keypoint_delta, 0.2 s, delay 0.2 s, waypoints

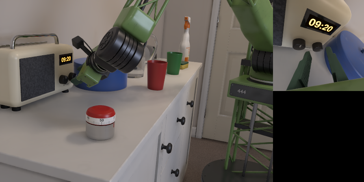R -173 194 847, -58 45 68, 28 -67 68, 37. Camera 255, 2 26 97, 100 -6 0

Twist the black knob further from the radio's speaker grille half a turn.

R496512490509485526503470510
